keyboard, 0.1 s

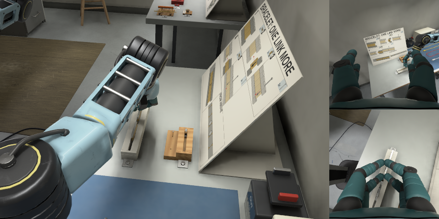R -57 443 626, -14 81 57, 97 0 23, 0, tips 19 -6 131, 19 8 131, -19 7 131, -19 -8 131. L -171 135 838, 89 30 -36, -41 15 -90, 112, tips 19 66 131, 19 -66 131, -19 -66 131, -19 66 131. Base. Camera 527, 2 60 80, 100 -3 0

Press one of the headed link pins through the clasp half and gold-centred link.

R> a1 w2 k4 q2 l1
